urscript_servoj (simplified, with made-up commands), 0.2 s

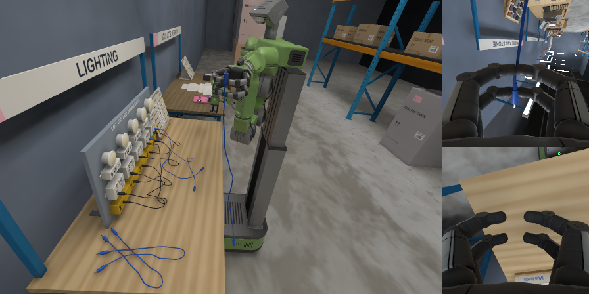R joints 57 -33 71 66 133 131 -4, 272 -484 919, 0 0 -100, 18 98 0, 22, tips 18 -19 131, 18 19 131, -18 19 131, -18 -20 131. L joints 65 -9 78 111 41 -121 -49, 263 586 1461, 42 90 -13, -91 42 0, 0, tips 19 8 131, 18 -5 131, -18 -11 129, -18 11 129. Torso joints 797. Base. Camera 293 1166 1636, -6 -84 -54, -100 1 10
right: servoj([0.9862, -0.5813, 1.2423, 1.1514, 2.3163, 2.2815, -0.0641])
right: rq_move(210)
right: set_thumb([0.018, -0.019, 0.131])
right: set_index([0.018, 0.019, 0.131])
right: set_middle([-0.018, 0.019, 0.131])
right: set_ring([-0.018, -0.020, 0.131])
left: servoj([1.1342, -0.1550, 1.3539, 1.9426, 0.7205, -2.1044, -0.8529])
left: rq_move(255)
left: set_thumb([0.019, 0.008, 0.131])
left: set_index([0.018, -0.005, 0.131])
left: set_middle([-0.018, -0.011, 0.129])
left: set_ring([-0.018, 0.011, 0.129])
set_torso([0.797])
set_base([0.000, 0.000, 0.0000])

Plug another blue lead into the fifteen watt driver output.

right: set_thumb([0.018, -0.020, 0.131])
right: set_middle([-0.018, 0.020, 0.131])
right: set_ring([-0.018, -0.019, 0.131])
left: servoj([1.1029, -0.1629, 1.3580, 1.9484, 0.7167, -2.1087, -0.8509])
left: rq_move(254)
left: set_thumb([0.019, -0.008, 0.119])
left: set_index([0.018, 0.018, 0.113])
left: set_middle([-0.018, 0.010, 0.116])
left: set_ring([-0.018, -0.010, 0.116])
